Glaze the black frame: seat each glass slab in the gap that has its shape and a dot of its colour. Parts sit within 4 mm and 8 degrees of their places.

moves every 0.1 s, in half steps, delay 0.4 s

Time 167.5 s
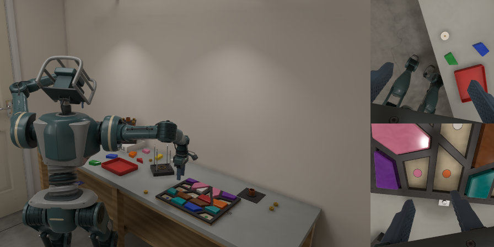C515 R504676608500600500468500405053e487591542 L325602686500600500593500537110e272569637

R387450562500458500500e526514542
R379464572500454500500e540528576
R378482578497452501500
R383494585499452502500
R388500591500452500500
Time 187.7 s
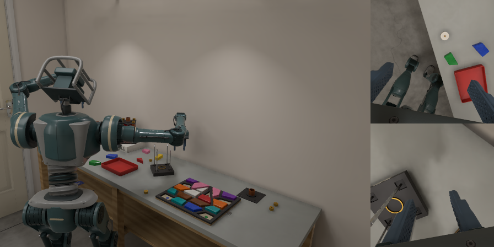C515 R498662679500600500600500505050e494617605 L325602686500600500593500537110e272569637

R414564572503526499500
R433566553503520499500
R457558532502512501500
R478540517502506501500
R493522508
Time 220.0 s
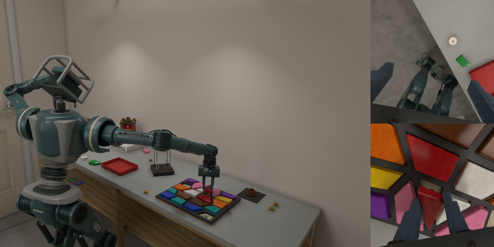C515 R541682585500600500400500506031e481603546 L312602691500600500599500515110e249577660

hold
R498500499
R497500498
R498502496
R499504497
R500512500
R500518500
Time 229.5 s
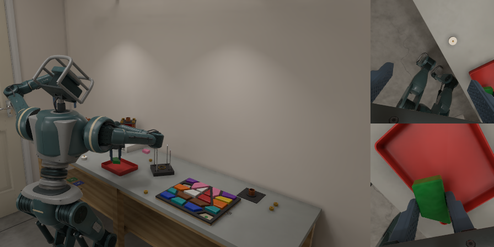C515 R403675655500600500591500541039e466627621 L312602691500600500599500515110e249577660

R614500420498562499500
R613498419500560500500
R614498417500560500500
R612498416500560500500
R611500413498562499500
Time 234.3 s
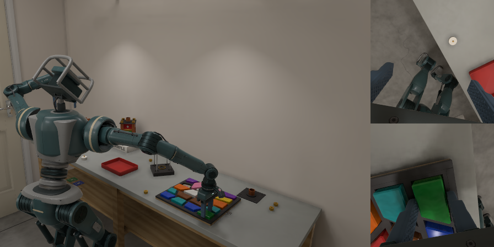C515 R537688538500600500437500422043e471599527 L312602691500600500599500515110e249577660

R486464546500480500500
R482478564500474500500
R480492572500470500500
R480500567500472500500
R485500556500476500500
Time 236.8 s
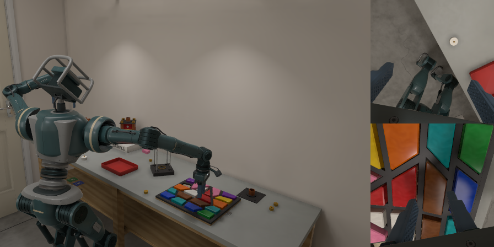C515 R531677563500600500465500406043e469595528 L310602690500600500599500516110e248577659

B498497487
hold
hold
hold
hold
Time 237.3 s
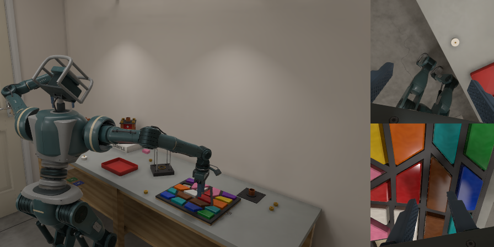C515 R530676564500600500466500406043e469595529 L309602691500600500599500517110e247577659

hold
hold
hold
hold
hold
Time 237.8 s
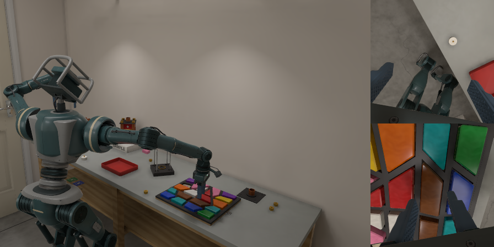C515 R531676560500600500464500407043e469595526 L312602691500600500599500515110e249577660

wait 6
B501504505
B501511516
B501520527
B501526535
B501526535
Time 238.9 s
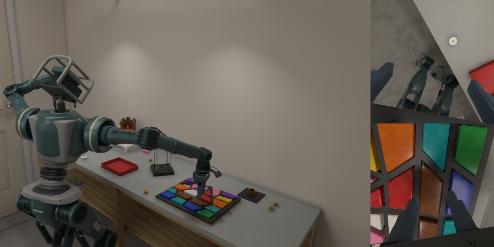C515 R531677560500600500464500407043e469595526 L311602690500600500599500515110e249577660

B501522530
B501514519
B502507510
B509507514
B519515528
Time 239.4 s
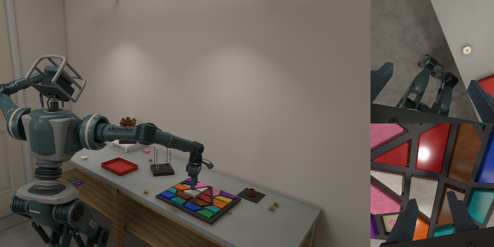C515 R521676583500600500474500403043e464595541 L289602690501600500597500525110e233577654

B528523542
B531527548
B528525544
B520518531
B509508514
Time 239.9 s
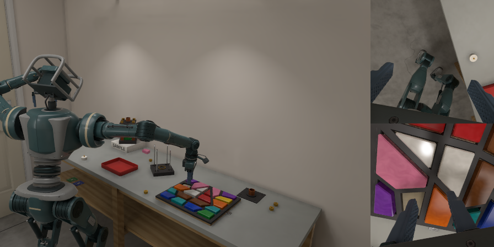C515 R516677603500600500482500402043e461594555 L277602692500600500595500533110e222577651

hold
hold
hold
hold
hold
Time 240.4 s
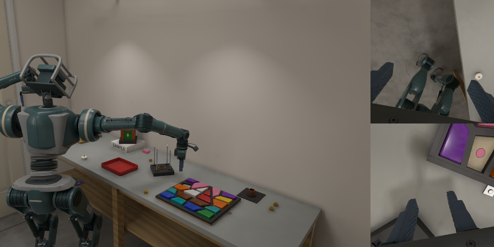C515 R505676636500600500493500400043e456595585 L257602697501600500590499543110e206577649

hold
R500490507500500500510
R499476518500502500500
R497460543500506500500
R497450571500508500500
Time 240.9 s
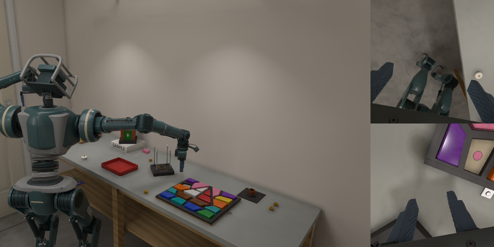C515 R505677634500600500492500400043e456595584 L258602696500600500590500543110e207577649

R493446604498512499500
R486450627498514499500
R477466638500516500500
R469482640500518500500
R459494637501518498500
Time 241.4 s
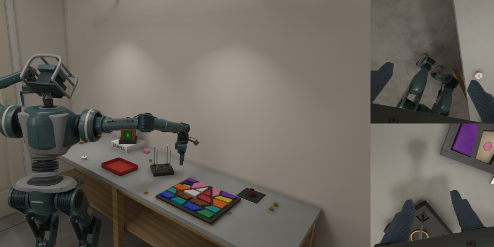C515 R505668645500600500488500401053e457595588 L258602696500600500590500543110e207577649

R451498634501516498500
R442500631501516498500
R431500629501516498500e483532609
R422500621501516498500e475522599
R414498614501518498500
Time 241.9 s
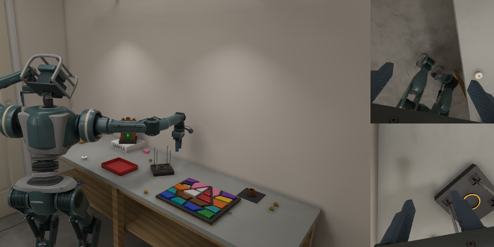C515 R497661680500600500473500404053e462606611 L258602696500600500590500543110e207577649

R405504606500518500500
R398504602500516500500
R391516595501516498500
R387532586501516498500
R389550575500516500500
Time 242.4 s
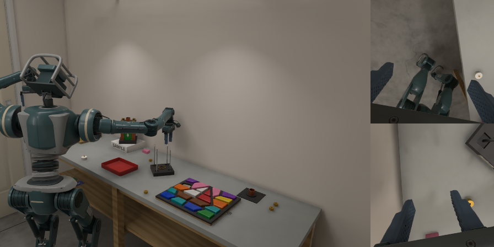C515 R477662712500600500458500409053e457615638 L258602696500600500590500543110e207576649

R396564563500516500500
R415568547502512501500
R438562533502508501500
R462546519
R482532510500502500500
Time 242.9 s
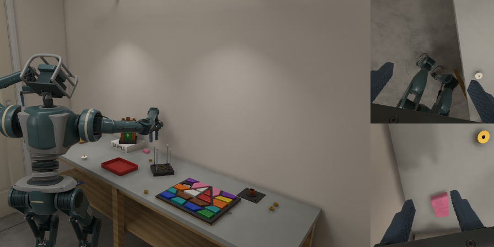C515 R451668733500600500446500416053e444620659 L258602696500600500590500543110e207577649

R495516504
hold
R501500498
hold
hold
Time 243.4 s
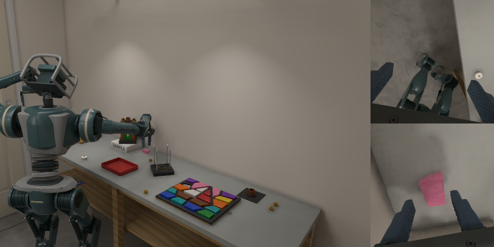C515 R436683742500600500440499420053e435626667 L258602696500600500590500543110e207577649

R501508498
R499518497500498500500
R499528497
R498532499
R500530500
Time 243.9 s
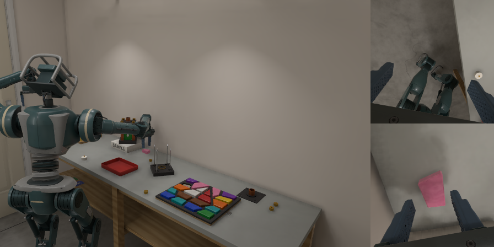C515 R436683741500600500440500420053e435627666 L258602696500600500590500543110e207577649

R500524500
hold
R500504500
hold
hold
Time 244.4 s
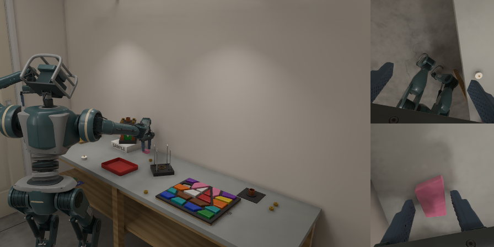C515 R436689741500600500441500419053e434629666 L258602696500600500590500543110e207577649

R500500500500500500460
R500500500500500500460
R500498500500500500460
R500498500500500500460
R500498500500500500490
R500500500500500500490
R503494499500500500490
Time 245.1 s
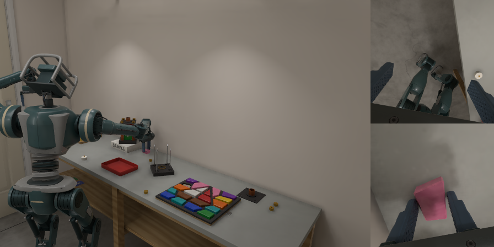C515 R436691741500600500441500419039e434630666 L258602696500600500590500543110e207577649

R509484496
R526468488
R550454476
R577446462500498500500
R599446448
R611456437
R612474428
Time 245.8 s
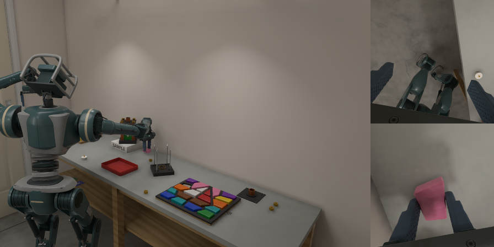C515 R439688740500600500441500419038e436629665 L258602696500600500590500543110e207577649

R612490420500498500500
R608498416
R602498410
R596498404
R590500398500498500500
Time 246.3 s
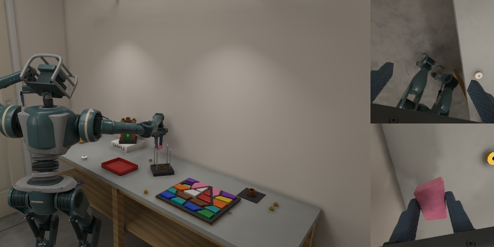C515 R464676726500600500442500419038e448623652 L258602696500600500590500543110e207577649

R583500394
R576500390
R568500384499500502500
R560500378
R551498374
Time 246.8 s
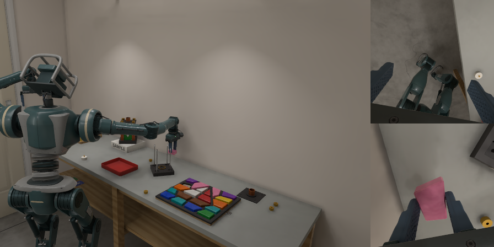C515 R488676704500600500443501418038e458618633 L258602696500600500590500543110e207577649

R541498371
R533498368500498500500e495440424
R527498367
R520500367
R513498367
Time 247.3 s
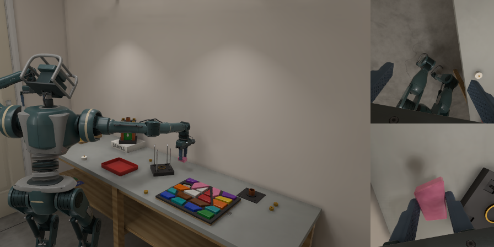C515 R507676671500600500444500417038e462607612 L258602696500600500590500543110e207577649

R506498368499498502500
R499502378
R495512396e481486451
R496522422
R495532450
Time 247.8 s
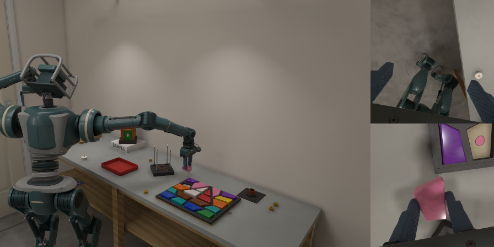C515 R514675637501600500445501416038e458592594 L258602696500600500590500543110e207577649

R498534473
R499528490
R499516497
R500506500
hold
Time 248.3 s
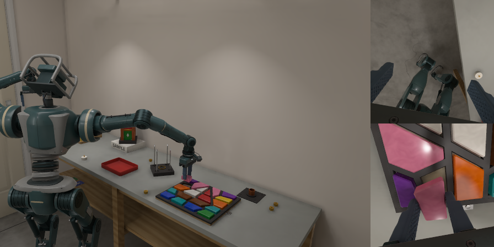C515 R513680612500600500446500416038e454589583 L258602696500600500590500543110e207577649

hold
hold
R499504502
R501508503500498500500
R501514503
R500518500
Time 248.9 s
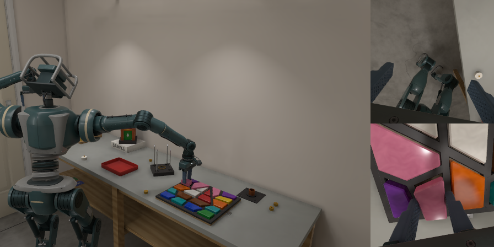C515 R513684611500600500446500416038e455590584 L258602696500600500590500543110e207577649

R500516500
R500514500
hold
hold
hold
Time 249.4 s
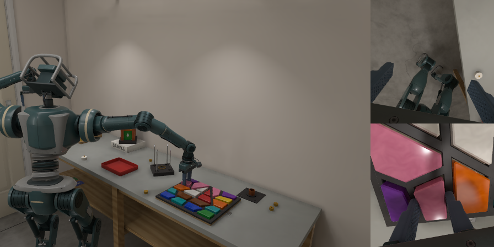C515 R513687611500600500447500415038e455591585 L258602696500600500590500543110e207577649

R500502500500500500510
R500502500500500500504
hold
hold
R500496500
R500486500
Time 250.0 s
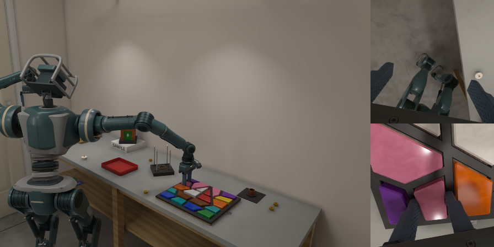C515 R513688611500600500447500415042e456592585 L258602696500600500590500543110e207577649

R500474500
R500466500
R500466500
R500474500
R500486500
